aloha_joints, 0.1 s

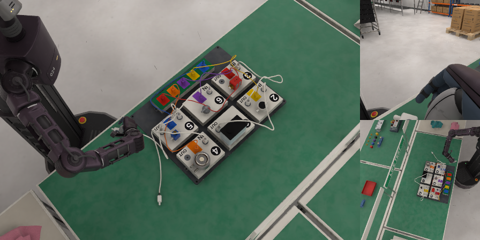R joints 59 45 -96 86 128 -64 -51, 333 -106 44, -65 7 -76, 10 99 0, 15, tips 13 20 104, 13 59 105, 6 36 62, -8 33 56, -18 33 50. Torso joints 736. Base. Camera 754 -737 1486, -10 43 -90, 99 13 -5
[1.036, 0.791, -1.667, 1.504, 2.228, -1.119, -0.898, 0.19, 0.013, 0.020, 0.104, 0.013, 0.059, 0.105, 0.006, 0.036, 0.062, -0.008, 0.033, 0.056, -0.018, 0.033, 0.050, 0.736, 0.000, 0.000, 0.000]

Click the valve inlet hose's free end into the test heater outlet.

[0.991, 0.778, -1.668, 1.480, 2.214, -1.097, -0.927, 0.19, 0.013, 0.020, 0.104, 0.013, 0.059, 0.105, 0.006, 0.036, 0.062, -0.008, 0.033, 0.055, -0.017, 0.032, 0.050, 0.736, 0.000, 0.000, 0.000]
